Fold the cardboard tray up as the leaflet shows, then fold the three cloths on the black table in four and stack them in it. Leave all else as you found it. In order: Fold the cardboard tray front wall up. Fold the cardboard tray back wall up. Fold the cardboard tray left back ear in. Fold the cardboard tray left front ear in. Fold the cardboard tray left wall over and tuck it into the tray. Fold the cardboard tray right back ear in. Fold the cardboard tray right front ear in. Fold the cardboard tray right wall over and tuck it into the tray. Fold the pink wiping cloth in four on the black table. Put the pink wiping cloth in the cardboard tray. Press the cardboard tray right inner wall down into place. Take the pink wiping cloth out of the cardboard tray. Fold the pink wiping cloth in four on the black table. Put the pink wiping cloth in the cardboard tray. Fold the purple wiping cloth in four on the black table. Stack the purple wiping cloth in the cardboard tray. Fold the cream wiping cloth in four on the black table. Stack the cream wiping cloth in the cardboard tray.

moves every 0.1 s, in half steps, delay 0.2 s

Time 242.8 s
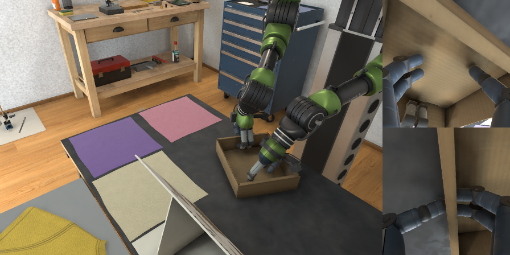C535 R540652439501600494521494402004t500493624i512514629m488514629e573557497 L549650403486597521423503436064t500541645i512460646m488460646e644564434

Rt500503500 Li500503503
R499514503506500500500
hold
R501512502t500504499 Li500502502
hold
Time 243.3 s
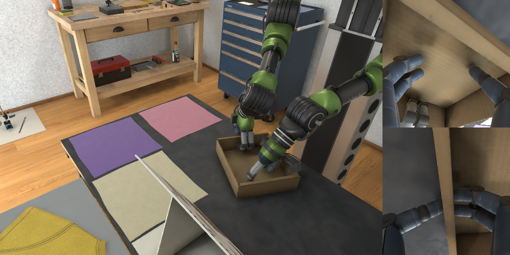C535 R540652439500600500521500402004t500492625i512514629m488514629e572555492 L549650402486597521423503436064t500541645i512460647m488460646e644564434

hold
R500508500 L507510502
R500506500 L504496501
R500502500 L504482499
L501468497t500499500
R500500500 L499454498
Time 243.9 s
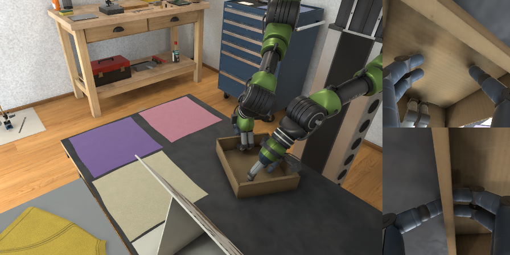C535 R540652439500600500521500402004t500492626i512514629m488513629e572555492 L550649403486597521423503436063t500541645i512461647m488460646e645564434

L502448499i500500498m500501500
R501500502t500506497i500495499 L501446497t500499500i500499498
L505448496i500500498
R501500496 L504452494t500499500m500501500
R500502489 L504458494
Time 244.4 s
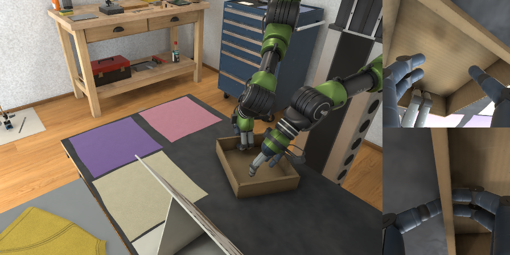C535 R540652439500600501521501402005t500492627i512513629m488513629e572555492 L550640402484597520423500436062t500541645i512462647m488461646e649563435

R499502479 L502464493t500495500i500503500m500503500
R498502471 L504472492t500498500i500501500m500502500
R498500465 L503476490t500495500i500504500m500504500
R497500461 L505480490t500499500i500501500m500501500
R497502461 L502480489t500501500i500499500
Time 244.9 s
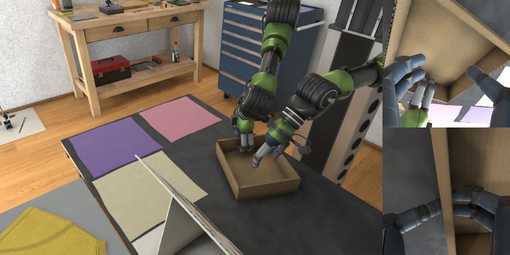C535 R540652436500600501521501402005t500492627i512513630m488513630e571553489 L550631400484597520423500436057t500537645i512464646m488463646e650563436

R497502463 L503484490t500501500i500499500
R498500471 L504488492
R500500481 L502490495
R499500492
R501500497t500506496i500496498m500495499
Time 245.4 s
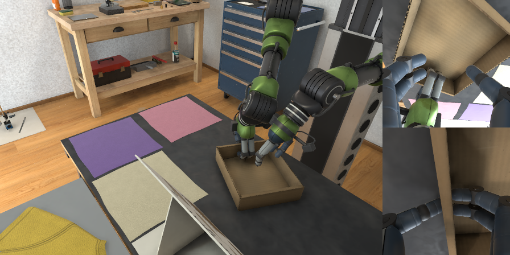C535 R539652428500600501521501402004t500492627i512513630m488513629e567546476 L551628397484597520423500436056t500537645i512464646m488464646e650563437

hold
hold
hold
R501498502
hold
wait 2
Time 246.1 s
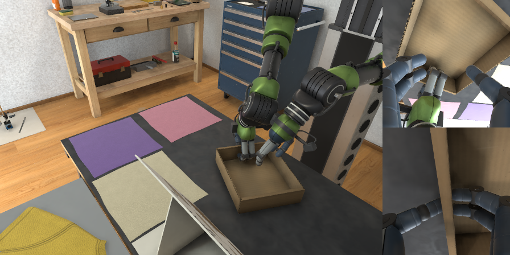C535 R539652426500600500521500402005t500492626i512513630m488513630e567543473 L551627397484597520423500436056t500537645i512464646m488464646e650563437

R501500504t500504497i500497499m500497499 L500498500
R501502504t500501500i500499500m500499500 L502496499
Rt500499500i500501500m500501500 Lt500499500i500501500m500501500
L502496499
Rt500498500i500502500m500502500 L502496499t500496500i500503500m500503500
Rt500499500i500501500m500501500 Lt500499500i500500501m500500501
R501494502496502499500t500490501i500508500m500508500 L500496500t500495500i500503500m500504500
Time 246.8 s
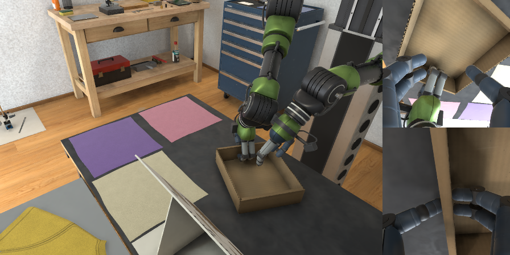C535 R539652426500600501521501402007t500490627i512515630m488515630e566543473 L551627396484597520423500436055t500537645i512465646m488464646e650563437

R501488504494504500500i500506500m500506500 L501496502t500501500i500501500m500501500
R501476504491506499500t500486502i500510501m500510500 L501496502t500501500i500501500
R499464504491506499500t500494501i500503500m500503500 Lt500501500
R499452504491506499500t500492501i500506500m500506500 L501498502
R501444504491506499500t500495501 Lt500499500i500501500m500501500
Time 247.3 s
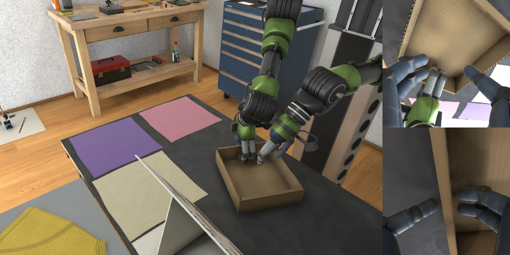C535 R539651426500600498519498402025t500480628i512522630m488522630e568547478 L551626396484597520423500436050t500534645i512467647m488467647e650563437

R501438504491506499500t500493501i500506500m500506500 L500498500
R501436504491504499500
R501452504m500502500
R501474502497502499500
hold
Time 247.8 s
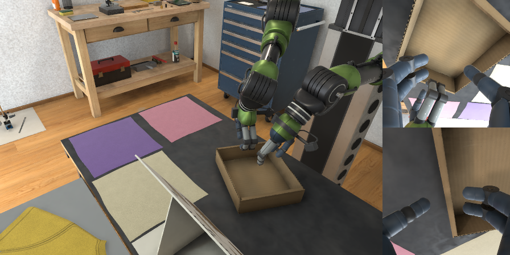C535 R539639427501600491515491402042t500470629i512529630m488529631e572554490 L551626396484597520423500436050t500534645i512467647m488467647e650563437

hold
hold
hold
hold
R503498503
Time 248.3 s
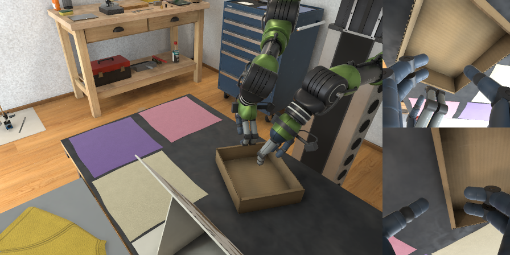C535 R539636427501600490514490401044t500469629i512530630m488530631e572555492 L551626396484597520423500436050t500534645i512467647m488467647e650563437

R504498505
hold
hold
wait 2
B506495500
B517487500
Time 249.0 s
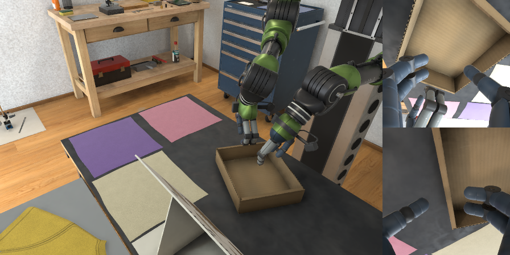C535 R539635427501599490514490402044t500469629i512530630m488530631e572555492 L551626396484597520423500436050t500534645i512467647m488467647e650563437

B530477500
B540470500
B546464500
B548463500
B545465500
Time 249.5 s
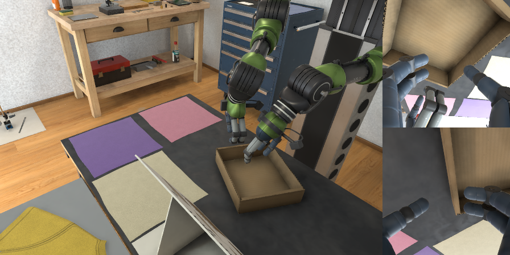C535 R527635429501600490514490402044t500469629i512530630m488530631e559555494 L539625397483597520423500436050t500534645i512467647m488467647e636563438

L509496501 B539470500
B529477500
B518486500
hold
hold
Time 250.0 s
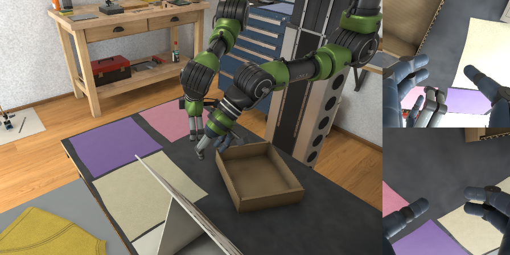C535 R498636432502599490514490402044t500469629i512530630m488530631e532556498 L510626401484597520423501436050t500534645i512467647m488467647e610563442

hold
hold
hold
hold
hold
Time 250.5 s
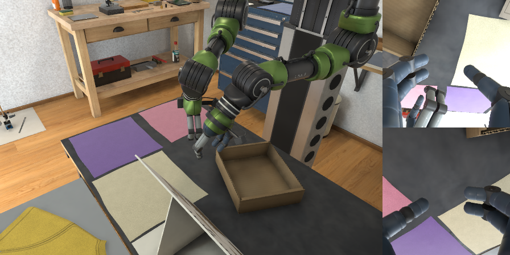C535 R498635432501600490514490402044t500469629i512530630m488530631e530555498 L510625401484597520423500436050t500534645i512467647m488467647e608563442

hold
hold
hold
hold
hold
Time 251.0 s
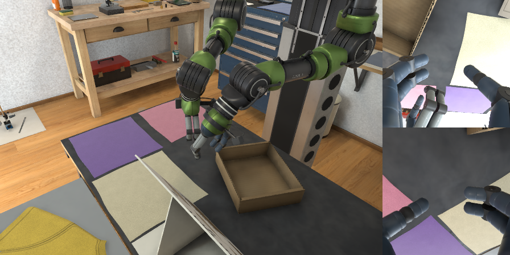C535 R496636432501599490514490402044t500469629i512530630m488530631e530555498 L508626401484597520423500436050t500534645i512467647m488467647e607563442

R495498515496514501500 L499500509497500499500
R489496527491528503500 L500500517
R486494539487538505500 L500500523495500498500
R485494541487540505500 L501500525497500497500
R485494541487540505500 L498500524494502496500
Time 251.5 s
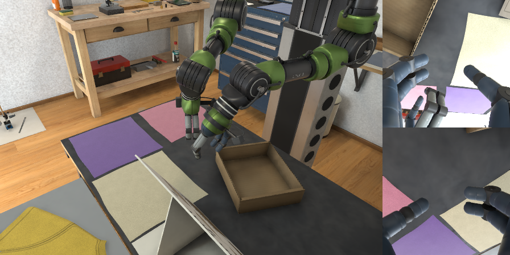C535 R496635434500599488508488401044t500469629i512530630m488530631e530556500 L508626402484597519423500436050t500534645i512467647m488467647e608563442

R484496540487542505500 L497500522
R484496540487542505500 L497500522497502497500
R484496538487542505500 L499500522497500497500
R484496540487540505500 L500500523497500497500
R486496539487540505500 L500500523495500498500
